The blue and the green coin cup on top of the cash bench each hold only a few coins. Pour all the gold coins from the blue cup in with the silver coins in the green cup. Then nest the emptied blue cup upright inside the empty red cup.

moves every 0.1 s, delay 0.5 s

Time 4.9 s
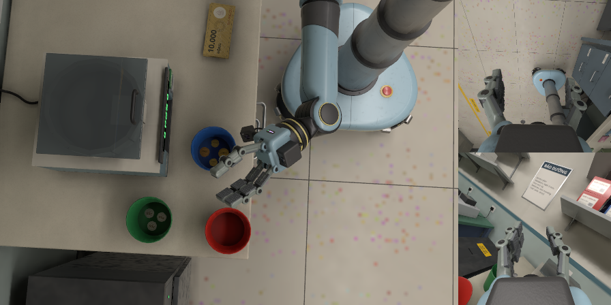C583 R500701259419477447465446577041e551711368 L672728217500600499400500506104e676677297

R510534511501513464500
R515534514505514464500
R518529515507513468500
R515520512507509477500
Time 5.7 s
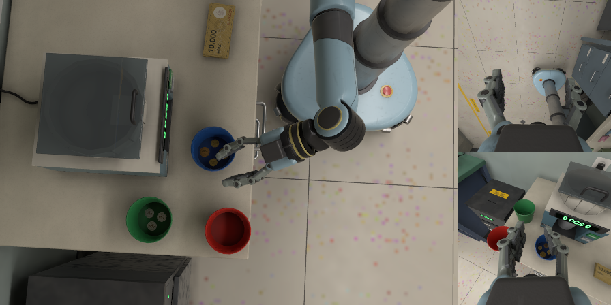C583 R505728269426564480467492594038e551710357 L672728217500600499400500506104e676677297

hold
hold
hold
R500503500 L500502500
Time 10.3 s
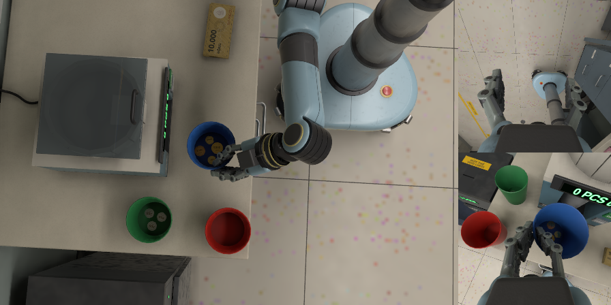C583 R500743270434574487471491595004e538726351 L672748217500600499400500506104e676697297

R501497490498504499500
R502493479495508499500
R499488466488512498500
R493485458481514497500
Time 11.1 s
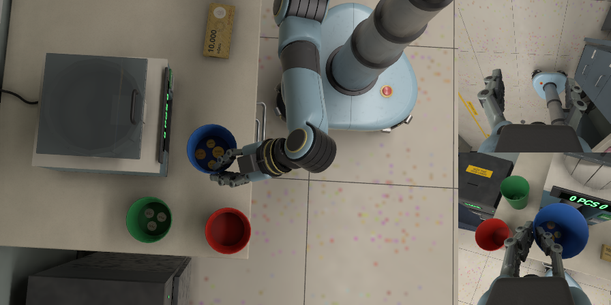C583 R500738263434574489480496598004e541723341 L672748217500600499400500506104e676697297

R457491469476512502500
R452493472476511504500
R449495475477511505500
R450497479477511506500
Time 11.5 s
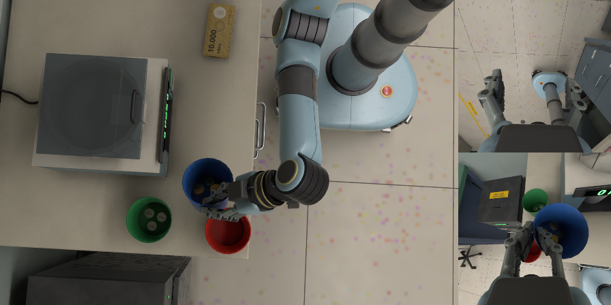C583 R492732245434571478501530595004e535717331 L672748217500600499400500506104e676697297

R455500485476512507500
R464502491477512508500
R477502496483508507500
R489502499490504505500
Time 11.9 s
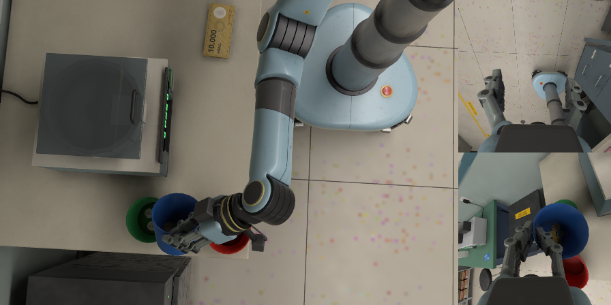C583 R476729233427561469514558580004e529712327 L672748217500600499400500506104e676697297

R496501501495502502500
hold
hold
hold
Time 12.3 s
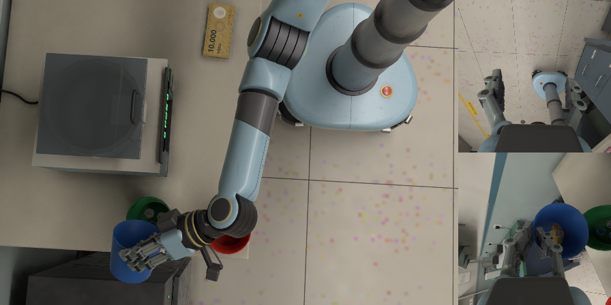C583 R457730225417543465520582553004e526706322 L672748217500600499400500506104e676697297

hold
hold
hold
R500498501
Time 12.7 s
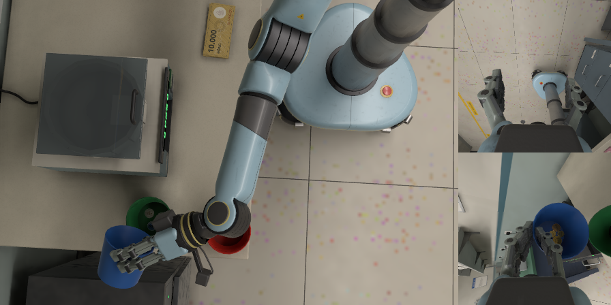C583 R454730225414536465519588544004e526705321 L672748217500600499400500506104e676697297

hold
R501499501
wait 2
R501501504496500502500
R503502507491500504500
R505504510487500506500
R507505512485500507500
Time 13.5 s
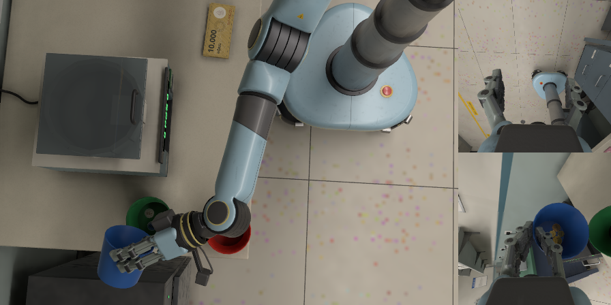C583 R454730225414536465519588544004e526706321 L672748217500600499400500506104e676697297

R508507513484500508500
R508507513484501508500
R508504513484501507500
R507501513484500507500
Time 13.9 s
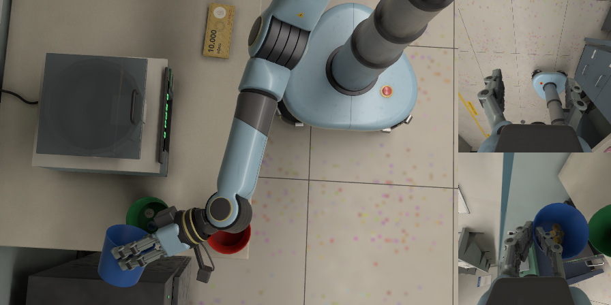C583 R455731227412530462515592536004e527710326 L672748217500600499400500506104e676697297

R506499513484500507500
R505499514484500507500
R505499514484500507500
R506500513484500507500
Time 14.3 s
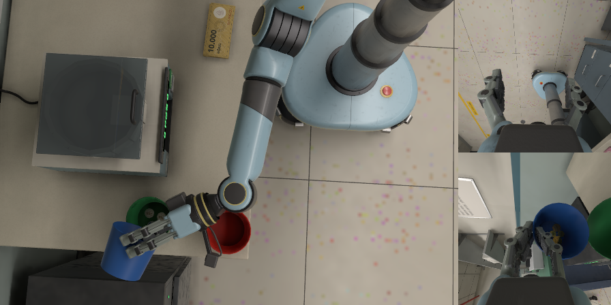C583 R457734231410513458506598516004e529715332 L672748217500600499400500506104e676697297

R506501513484500507500
R506501513484501507500
R505502513484501507500
R505503512484500507500
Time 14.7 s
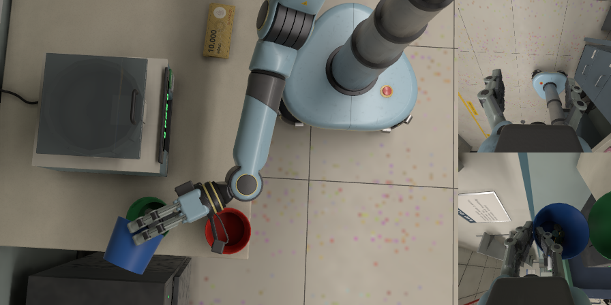C583 R460734238410491457495599490004e531719337 L672748217500600499400500506104e676697297

R505503510487500506500
R504502507491500504500
R502500503495500502500
R500500501
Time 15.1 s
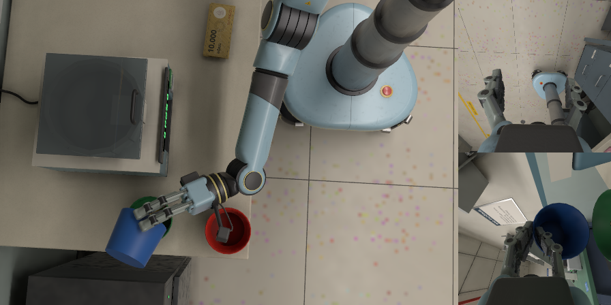C583 R463735243412472462485593467004e534718334 L672748217500600499400500506104e676697297

hold
hold
R500499501
hold
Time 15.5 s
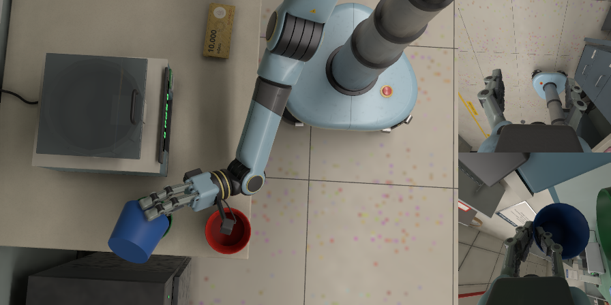C583 R465736247414460467479585452004e535715328 L672748217500600499400500506104e676697297

hold
R499498499502500499500
R499497496505500498500
R498493492511499495500
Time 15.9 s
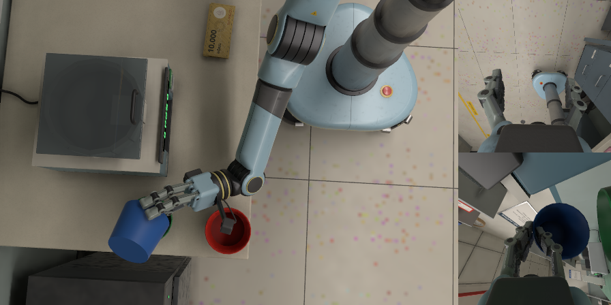C583 R465736247415459468478584451004e535715328 L672748217500600499400500506104e676697297

R498489488517498493500
R500488484521496491500
R504489481523495491500
R509493480524493491500
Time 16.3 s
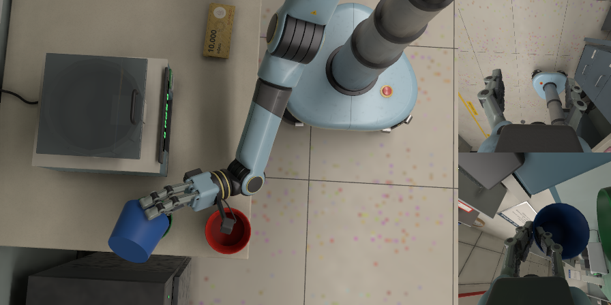C583 R464736246414461467479586453004e535716330 L672748217500600499400500506104e676697297

R513497480525493491500
R515498482525493492500
R517497483525493493500
R519494484526493494500
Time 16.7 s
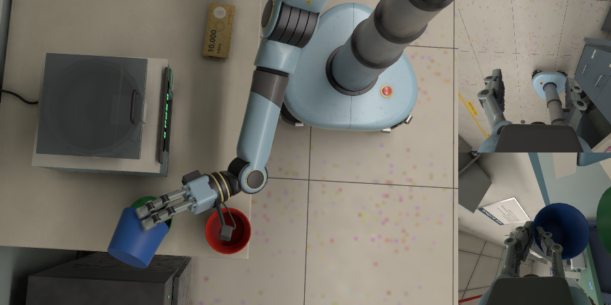C583 R464732242412478458489596473004e533720339 L672748217500600499400500506104e676697297

R522492485527492494500
R525493488528492494500
R527495491529492494500
R528498493530493495500
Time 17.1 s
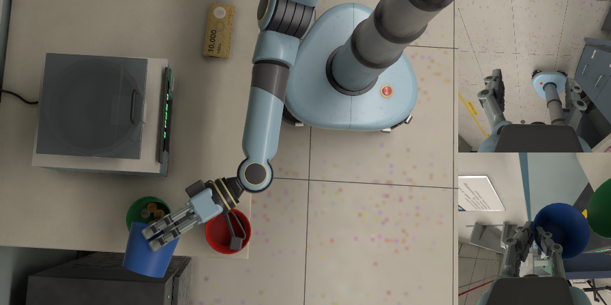C583 R470730232416511446504599513004e531720341 L672748217500600499400500506104e676697297

R529501495530493496500
R529504497529493498500
R529506499529492498500
R529509500530492499500
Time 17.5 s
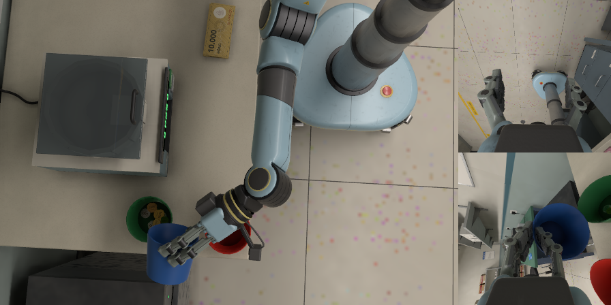C583 R480728226425539447508585552004e533717333 L672748217500600499400500506104e676697297

R527512501530493499500
R524517502529493501500
R520521503529493501500
R514521504522494501500
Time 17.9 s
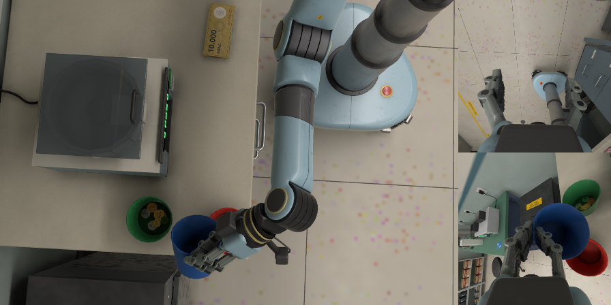C583 R492729224432563462504554584004e541712321 L672748217500600499400500506104e676697297

R507516503513496501500
R503510502505498500500
hold
R500499501500500500500
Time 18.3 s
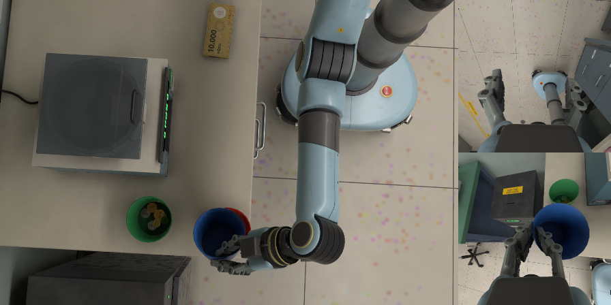C583 R502734225435574483495518598004e548705312 L672748217500600499400500506104e676697297

hold
R500499500
R500501499
R500504499
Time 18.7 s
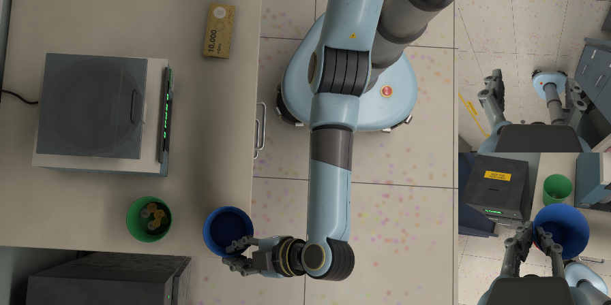C583 R506741226434575496488495599004e551700307 L672748217500600499400500506104e676697297

R500505499
R500505499
R500504500
R500505500500500499500
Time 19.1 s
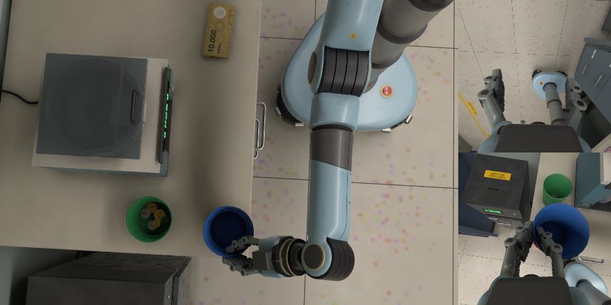C583 R506742225434575496488495599004e551700307 L672748217500600499400500506104e676697297

R500505500
R500505501
R501505501
R500505501
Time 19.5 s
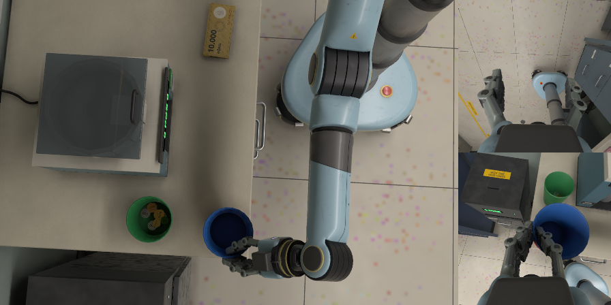C583 R506744225434575496488495599004e551700306 L672748217500600499400500506104e676697297

R500504500
R500505501
R500505501
R500505501
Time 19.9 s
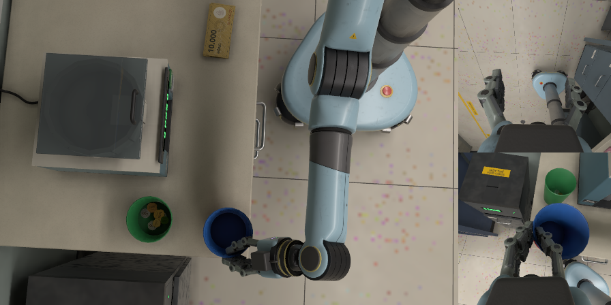C583 R506747225435576496488495599004e551699306 L672748217500600499400500506104e676697297

R500505500
R500505500
R501505500
R501505501
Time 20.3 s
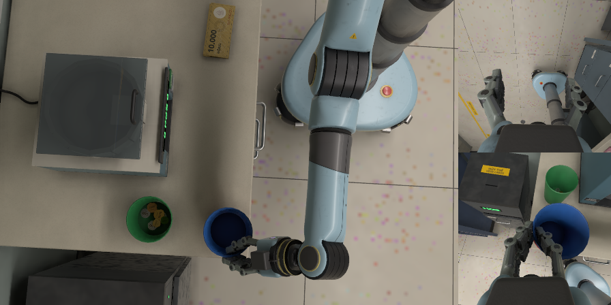C583 R506749225435576496488495599004e551699306 L672748217500600499400500506104e676697297

R500505501
R500506501
R500508501
R500500500
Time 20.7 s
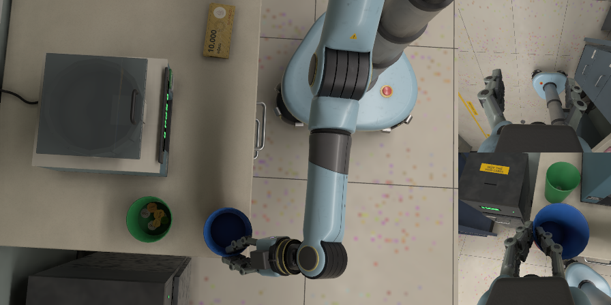C583 R506751225435576496488495599004e551699306 L672748217500600499400500506104e676697297

hold
hold
hold
hold
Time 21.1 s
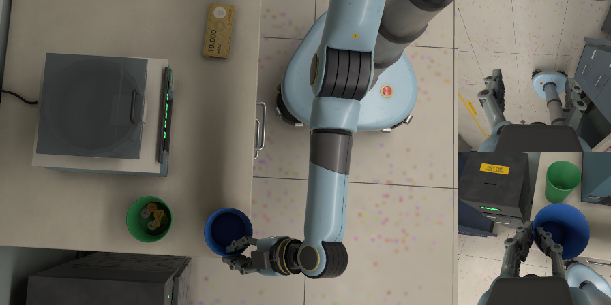C583 R506752225434575496488495599004e551698305 L672748218500600499400500506104e676697297

R499500501500500500500
R499500501500500500521
hold
R500500501
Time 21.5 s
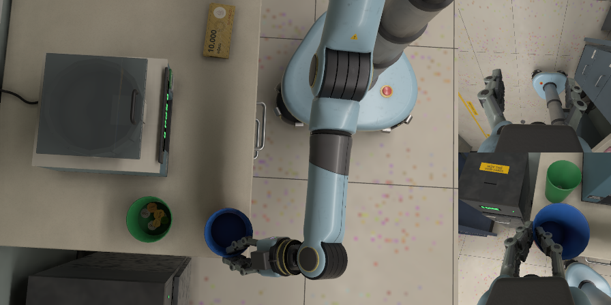C583 R506752225435575496488495599004e551698305 L672748217500600499400500506104e676697297

hold
hold
hold
R502497501500500500504
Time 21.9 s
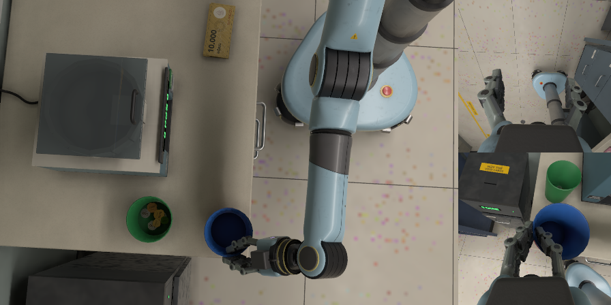C583 R506752225435575496488495599013e551699306 L672748217500600499400500506104e676697297

R509488503
R517479508499500500526
R521471519498500501500
R520470532496500502540
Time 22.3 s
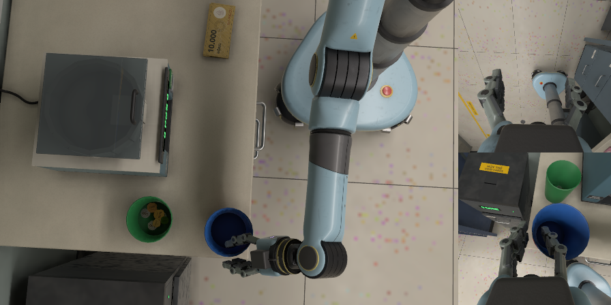C583 R506752225435575496488495599027e551699306 L672748217500600499400500506104e676697297

R513474543494501503534
R506481547493501503500
R500488544495501502500
R498493535
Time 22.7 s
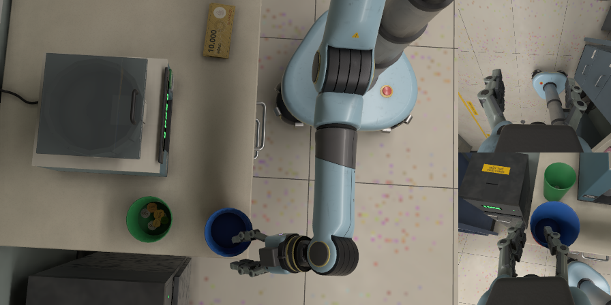C583 R512744229434575495488496599049e555705311 L672748217500600499400500506104e676697297

R498497519500501501500
R498499506
R499500501
hold
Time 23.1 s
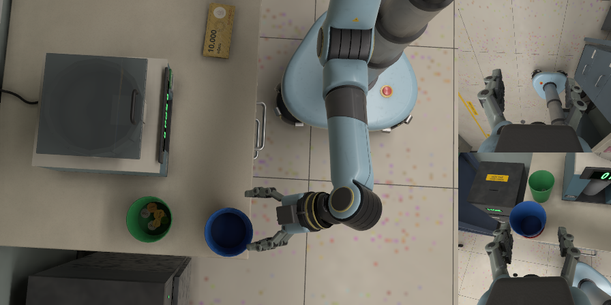C583 R516735247432573487488506599083e559720329 L672748217500600499400500506104e676697297

hold
hold
hold
hold
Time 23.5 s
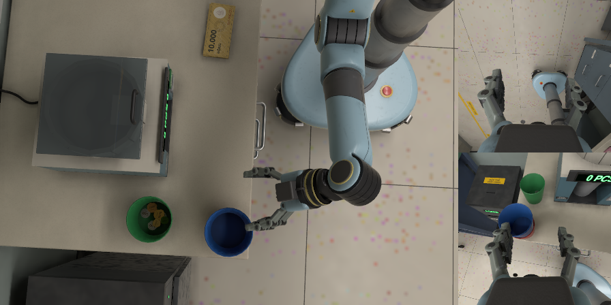C583 R515734252432572487488506599083e558722333 L672748217500600499400500506104e676697297

hold
hold
hold
hold
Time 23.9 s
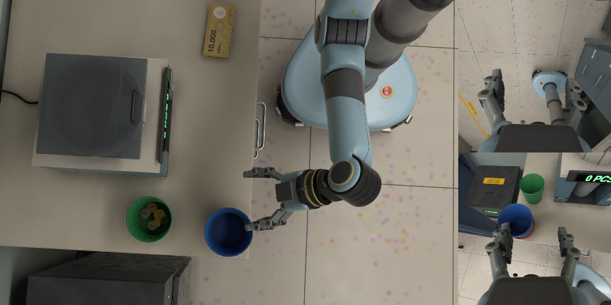C583 R515734252432572488488506599083e558722333 L672748217500600499400500506104e676697297

hold
hold
hold
hold
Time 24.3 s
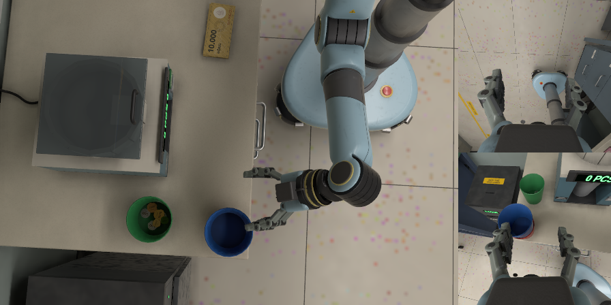C583 R515734252432572488488506599083e558722333 L672748217500600499400500506104e676697297

done
